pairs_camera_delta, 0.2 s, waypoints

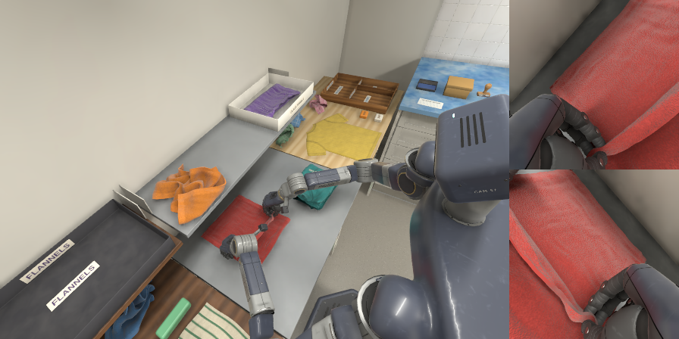R 84 201 1122, 16 71 68, -94 -10 33, 0, tips 17 42 122, 21 59 125, 4 57 125, -13 53 122, -27 55 109. L -66 336 1006, 14 74 66, 66 43 -62, 1, tips 16 -41 122, 21 -58 125, 4 -57 124, -12 -53 122, -28 -55 109. Base. Camera 978, -8 -70 -71

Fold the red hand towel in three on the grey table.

R: position x=+0 y=+0 z=+1 grip=-1 thumb thumb_x=+0 thumb_y=+9 thumb_z=-4 index index_x=+0 index_y=-9 index_z=-3 middle middle_x=+0 middle_y=-3 middle_z=-2 ring ring_x=+0 ring_y=+0 ring_z=+0 little little_x=+0 little_y=+0 little_z=+0 | L: position x=-1 y=+1 z=+0 grip=-1 thumb thumb_x=+0 thumb_y=-7 thumb_z=-2 index index_x=-1 index_y=+6 index_z=-2 middle middle_x=+0 middle_y=+2 middle_z=-1 ring ring_x=+0 ring_y=-1 ring_z=+0 little little_x=+0 little_y=+0 little_z=+0 | base forward=+0 left=+0 turn_left=+0.0
